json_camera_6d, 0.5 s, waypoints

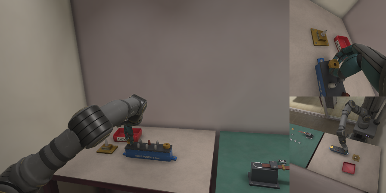R -62 188 1025, 9 96 27, -34 -23 91, 21, tips 13 22 104, 20 57 105, 5 55 104. Camera 534, -8 -96 -28
{"arm": {"position": [-0.062, 0.188, 1.025], "rotation": [-0.937, 0.171, -0.304, -0.338, -0.230, 0.913], "gripper": 0.021, "thumb": [0.013, 0.022, 0.104], "index": [0.020, 0.057, 0.105], "middle": [0.005, 0.055, 0.104]}}

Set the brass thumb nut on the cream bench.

{"arm": {"position": [-0.062, 0.186, 1.024], "rotation": [-0.734, 0.248, -0.632, -0.674, -0.153, 0.723], "gripper": 0.008, "thumb": [0.013, 0.026, 0.103], "index": [0.019, 0.054, 0.104], "middle": [0.005, 0.052, 0.104]}}
